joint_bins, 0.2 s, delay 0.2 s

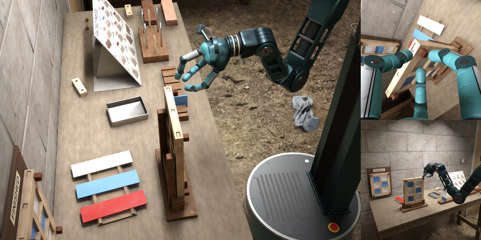R joints -34 22 126 -34 -65 -163, 570 196 1145, 74 5 -67, -67 -4 -74, 30, tips 0 -24 153, 20 11 152, -20 12 153. Torso joints 713. Base. Camera 662 1165 1926, -6 -72 -70, -100 9 -2

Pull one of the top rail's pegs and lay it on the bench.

131 128 118 128 138 133 53 128 128 128 128 128 128 128 128 128 128 128 128 128
